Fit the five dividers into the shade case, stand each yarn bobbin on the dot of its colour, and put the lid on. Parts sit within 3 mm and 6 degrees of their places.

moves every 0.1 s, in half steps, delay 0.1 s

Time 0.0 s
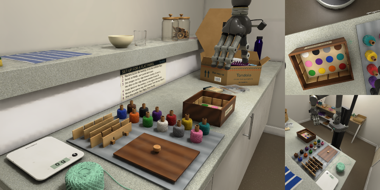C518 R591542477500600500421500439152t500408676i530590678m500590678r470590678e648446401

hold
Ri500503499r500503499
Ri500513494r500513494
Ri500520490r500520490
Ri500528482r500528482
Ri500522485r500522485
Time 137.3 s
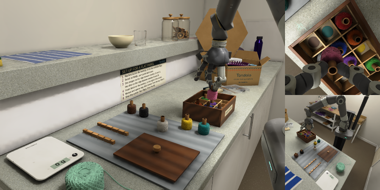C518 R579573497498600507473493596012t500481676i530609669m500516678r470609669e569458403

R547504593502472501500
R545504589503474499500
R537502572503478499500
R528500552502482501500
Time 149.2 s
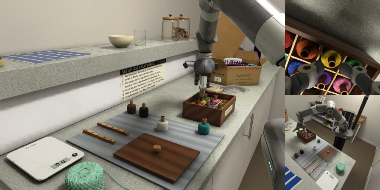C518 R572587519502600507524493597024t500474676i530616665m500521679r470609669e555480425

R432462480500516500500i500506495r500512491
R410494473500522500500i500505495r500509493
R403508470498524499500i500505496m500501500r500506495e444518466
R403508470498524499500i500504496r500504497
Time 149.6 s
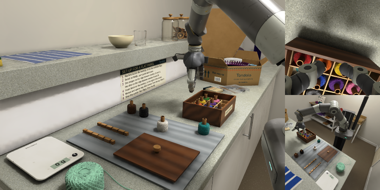C518 R556580514503600507537492592024t500475676i530620661m500522678r470621659e550477417

R404508471500524500500
R405508470500522500500i500505496
R404508471500522500500i500503497
R404508471500524500500i500504496
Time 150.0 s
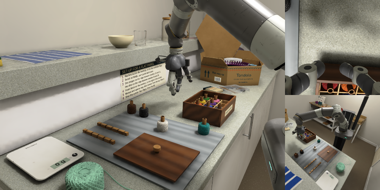C518 R535582508504600506554492584024t500475676i530623659m500522678r470625657e538482410

R405508470500524500500i500501499
R404508468500522500500i500501499
R404508471500522500500
R409508474502522501500
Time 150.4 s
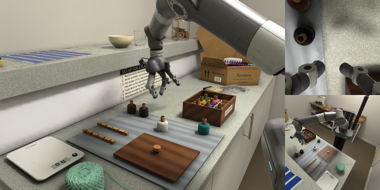C518 R513584501506600506568492573024t500475676i530625657m500522678r470625657e529488405

R428506479502518501500
R449504483499512502500
R473502490499506502500
R492502497e493508496
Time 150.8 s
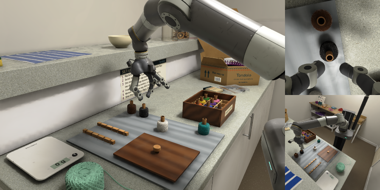C518 R498585497507600505577492563024t500475676i530625657m500522678r470624657e523494402

hold
hold
hold
hold
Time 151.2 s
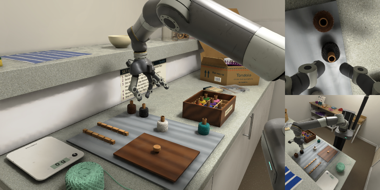C518 R498585497506600505577492563024t500475676i530625657m500522678r470624657e522495401

R502498501
hold
hold
hold
R500524500
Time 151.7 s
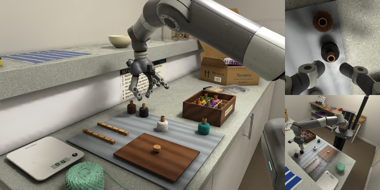C518 R498585497506600505577492563024t500475676i530625657m500522678r470624657e522495401

R500548500
R499552502
R500540500
R501522498
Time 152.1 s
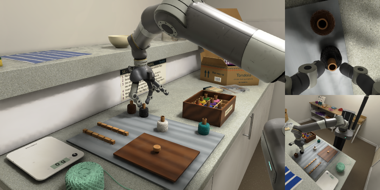C518 R498594497506600505577492563024t500475676i530625657m500522678r470624657e521499402

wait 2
Rt500504500m500497500
Rt500505500m500496500
Rt500505500m500496500
Rt500505500m500496500
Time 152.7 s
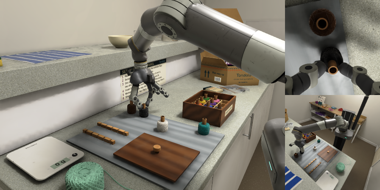C518 R498596497506600505577492563020t500477676i530625657m500520678r470624657e520500402

Rt500505500m500496500
Rt500505500m500496500
Rt500501499m500498499
Rt500502499i500494505m500495498r500495504
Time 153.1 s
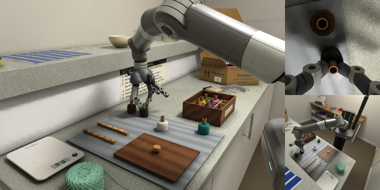C518 R498595497506600505577492563013t500482676i530625657m500518678r470624657e520500402

R502496501i500493506r500493506
R500476500t500504499i500493506m500494498r500493506
R500450500i500492506r500492506
R501424498i500492506r500493505
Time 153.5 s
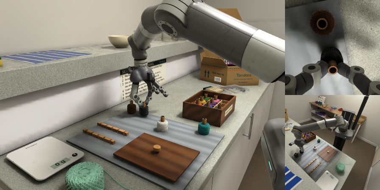C518 R498592497506600505577492563012t500481676i530618663m500517678r470618663e521499402

R506408499i500493505
R531414503i500494504r500495504
R561434506
R584466507e525462495
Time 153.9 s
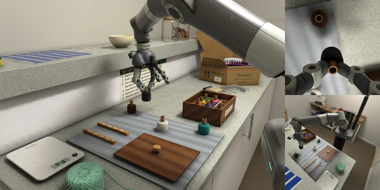C518 R503574498506600506577492563012t500482676i530610668m500517678r470611668e526490400

R598492507r500500499e524468496
R603504507r500502498e526470500
R606504509r500501499e527472506
R607502508r500498501
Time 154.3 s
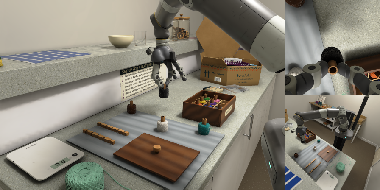C518 R525571499506600505577492563012t500482676i530608669m500517678r470610668e532482399

R604504508
R604504508
R604504508500502500500
R605502506
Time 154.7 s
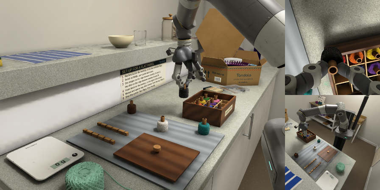C518 R549572500506600505577492563012t500482676i530608669m500517678r470608669e539476402

R605502506
R604504508
R604504508e530494527
R603502507
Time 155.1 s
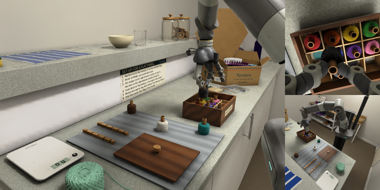C518 R572573502505600505577493563012t500482676i530608669m500517678r470608669e548471407

R598502507
R582502506
R559502505
R529500502
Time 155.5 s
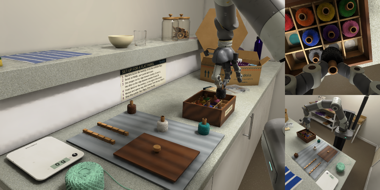C518 R593574503505600505577493563012t500482676i530608669m500517678r470608669e555470413

hold
hold
hold
hold
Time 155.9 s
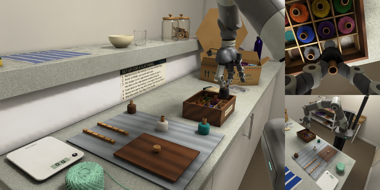C518 R595574503506600505577492563012t500482676i530608669m500517678r470608669e557470414

hold
hold
R498500499
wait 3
R500514500498500499500
R502530501
R501544503
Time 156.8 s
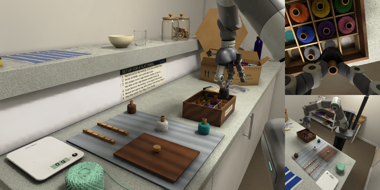C518 R595575503506600505577492563012t500482676i530608669m500517678r470608669e556471414

R502552501
R501554498
R499550497
R500542500
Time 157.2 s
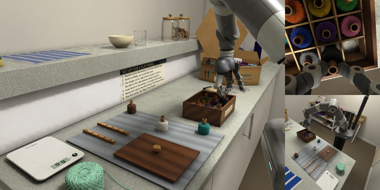C518 R595586503506600504577493563012t500482676i530608669m500517678r470608669e554475419

R500534500
R501524498
R500514500m500496499
Rt500501500m500499500
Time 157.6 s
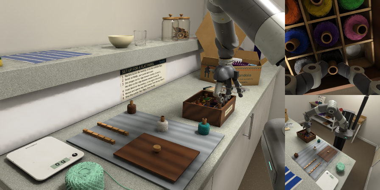C518 R595594503506600504577492563012t500482676i530608669m500517678r470608669e554478422

R498502499t500499500m500501500
Rt500497500m500502500
R500502500t500496500m500503500
Rt500496500m500503500
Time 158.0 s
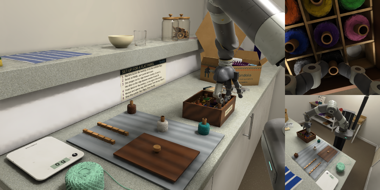C518 R595595503506600504577492563014t500481676i530608669m500519678r470608669e554478422

Rt500496500
hold
hold
hold
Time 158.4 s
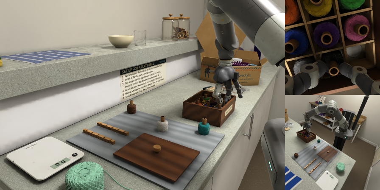C518 R595595503506600504577492563021t500477676i530608669m500521678r470608669e554478422

hold
R500472500m500499500
R496444500
R479430499500504500500i500508495m500500499r500508495e494480470
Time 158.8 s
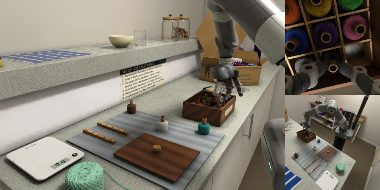C518 R595591504506600505577492563022t500476676i530608669m500521678r470608669e554477421

R460432500500510500500t500499500i500512491m500501500r500512492e482488469
R428458504500516500500i500512491m500502500r500513490
R410490503498520499500i500509493r500509493
R400506504498522499500i500506495r500506495
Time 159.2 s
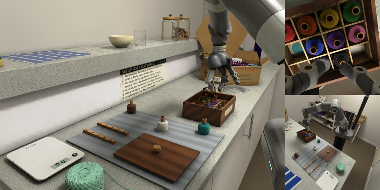C518 R583579504507600504583492555023t500476676i530620661m500522678r470620661e550474414

R397508505500522500500
R398506503499522502500r500501499
R401506502499522502500
R402506503500522500500r500501499
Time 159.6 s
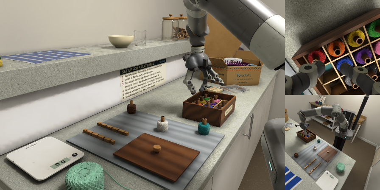C518 R560581505507600502591492540024t500475676i530624657m500522678r470623658e539481411

R400506504502522501500r500502498
R400506504502522501500
R401506502500522500500e464544496
R401506502499520502500r500503497e468546498
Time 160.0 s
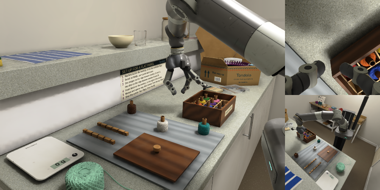C518 R538582506508600501597492523024t500475676i530624657m500522678r470623659e531489409

R400506504501520503500
R401504505502522501500
R400506504500522500500
R400506504499522502500
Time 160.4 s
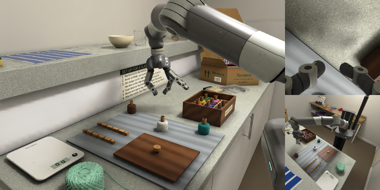C518 R515583507509600500599491506024t500475676i530624657m500522678r470622659e524500409

R402506503501522503500
R404504505502520501500
R407504504502520501500
R424506503501516503500
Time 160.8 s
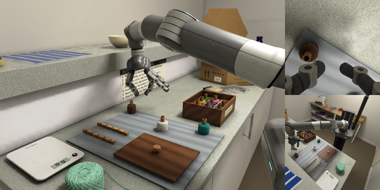C518 R493584508509600499599491489024t500475676i530624657m500522678r470622659e523511415

R447504504501512503500
R472500503
hold
hold
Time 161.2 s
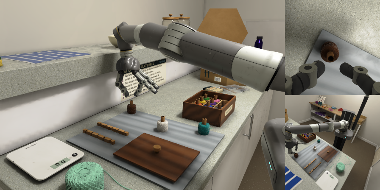C518 R483585508509600498598491482024t500475676i530624657m500522678r470622659e525519423

hold
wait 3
R502498501
hold
hold
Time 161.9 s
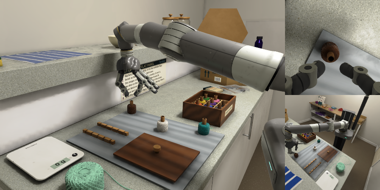C518 R483585508508600499598492482024t500475676i530624657m500522678r470622659e525519423

hold
R500524500
R500546500
R498550499
R498540499
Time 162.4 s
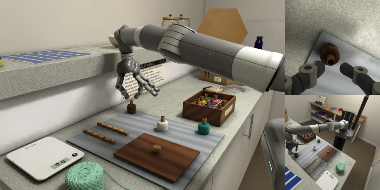C518 R483590509508600498598492482024t500475676i530624657m500522678r470622659e524521422

R500522500
R500506500
hold
Rt500505500m500496500r500502498
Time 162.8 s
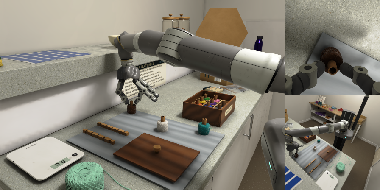C518 R483596509508600499598492482024t500475676i530624657m500522678r470622659e523523422

Rm500495500
Rt500505500
Rt500505500m500495500r500503497
Rt500505500m500495500
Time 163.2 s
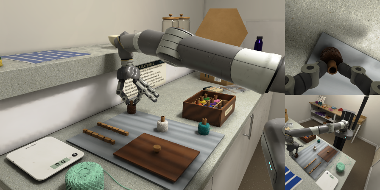C518 R483596508508600499598492482016t500479676i530624657m500518678r470621660e523523422

Rt500501500m500499500
Rt500503499i500497502m500495498r500502498
Rt500503498i500493506r500499501
R500496500t500505498i500493506m500493498r500497502
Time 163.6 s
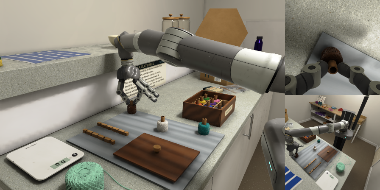C518 R483595508508600499598492482013t500481676i530624658m500517678r470621661e523523422

R500476500i500492506r500497502
R500452500i500493506r500497502
R500428500i500494504r500494504
R506414499500502500500i500495503r500493505
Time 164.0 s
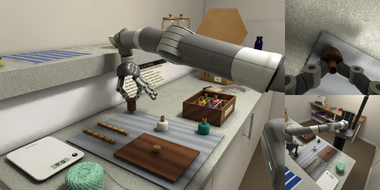C518 R483590509508600499598492482012t500481676i530615665m500517678r470617663e524520422

R525412495498508499500i500501499r500493504e510462492
R548426488498518499500
R569460483498526499500r500497502
R585488479499530497500
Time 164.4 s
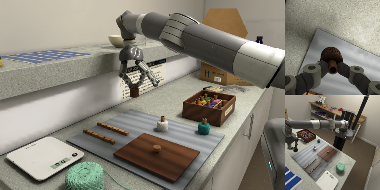C518 R488572507508600498596492475012t500481676i530609669m500517678r470609668e525511420

R591502478498534496500
R593504477498536496500
R596506477498534496500e490484467
R596504477499534494500
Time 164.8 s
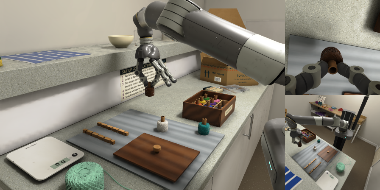C518 R508571502508600495587491451012t500481676i530612668m500517678r470608669e523502409

R596504477497536493500
R596504477496536495500
R597504479498534496500
R597504479498534496500
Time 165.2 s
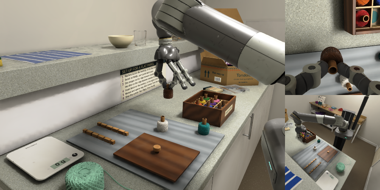C518 R529572497508599492570488430012t500481676i530612668m500517678r470608670e522499404

R596504477497536498500
R595504478497534498500
R595504478495534497500
R595504478495534497500e507504519
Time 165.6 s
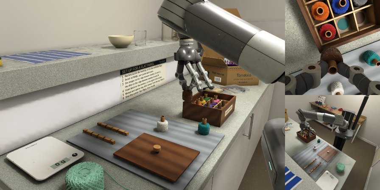C518 R551572491506599488549487414012t500481676i530612668m500517678r470608670e523496404

R595502478497534498500
R591502478497534498500
R574502481497528498500
R555502488499520497500
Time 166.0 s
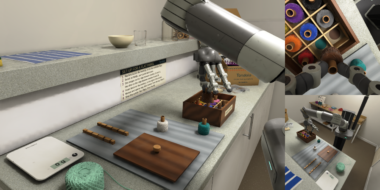C518 R571573486503599484525484404012t500481676i530612668m500517678r470608670e526496409

R529502492499510497500
R509500497
hold
hold
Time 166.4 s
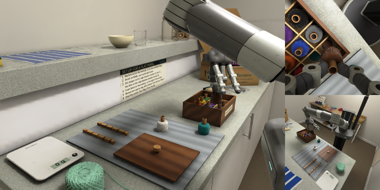C518 R579573484503599483515483403012t500481676i530612668m500517678r470608670e527496411

R500512500
R499528497
R499542497
R500550500
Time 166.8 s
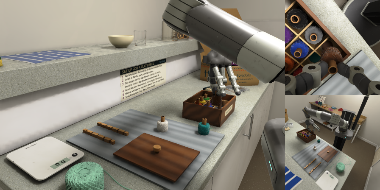C518 R579577484503599483515483403012t500481676i530612668m500517678r470608670e526498411

R502552501
R500552500
R500544500
R498534499
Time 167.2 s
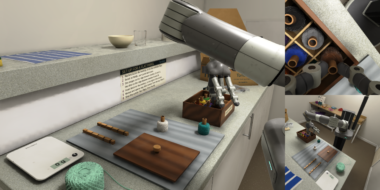C518 R579588484503598483515483403012t500481676i530612668m500517678r470608670e524505414

R501524498
R500514500t500503499i500503498m500495498
Rt500501500i500501499m500498500
Rt500499500i500501500m500501500
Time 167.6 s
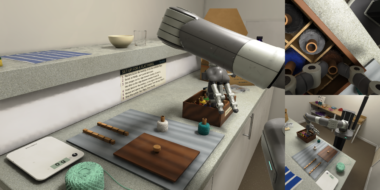C518 R579594484503598483515483403012t500481676i530612668m500517678r470608670e523509415

R500500500t500498500m500502500
Rt500496500m500503500
Ri500499501m500503500
hold
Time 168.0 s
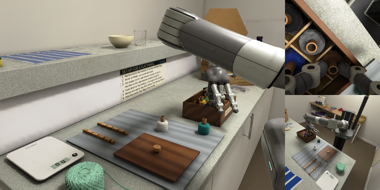C518 R579594484503599483515483403016t500479676i530612668m500519679r470608670e523509415

hold
hold
hold
R500496496
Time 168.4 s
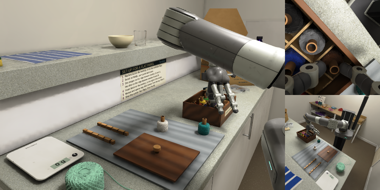C518 R579594484503599483515483403021t500477676i530612668m500521679r470608670e523509415

R501492491
R503482492
R502468494
R493446488500496500500i500504497r500505496
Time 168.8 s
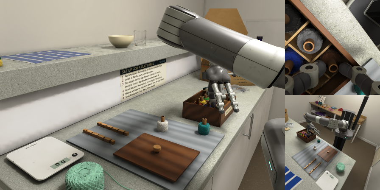C518 R579592482503599483515483403021t500477676i530612668m500521679r470608670e523507413

R485432479502490501500t500498500i500508493m500502500r500511492
R472454458503478502500i500508493r500513491
R458490439503468502500i500509493r500510493
R450510430504464500500i500507494r500507495
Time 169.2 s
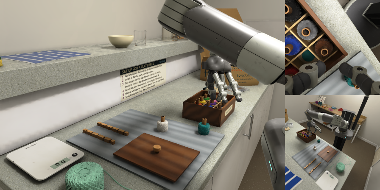C518 R576580477503599485524485404023t500476676i530617663m500522679r470617663e522498404

R452514431506464502500r500503497e472494403
R454512432505464503500m500500499
R456512436503466502500r500502498
R464512446502474501500
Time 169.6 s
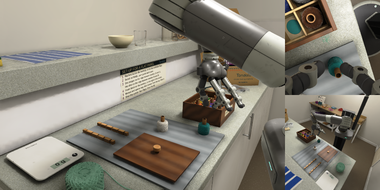C518 R565583462505599491550490414024t500475676i530624657m500523678r470623658e516495382

R473508461501482503500
R486504481501490503500
R498502496500496500500
hold
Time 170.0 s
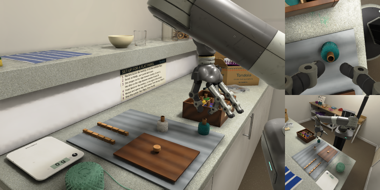C518 R559585453505600494563493423024t500475676i530624657m500523678r470624657e516493370

R500500500
R500502500
R501524503
R501544503
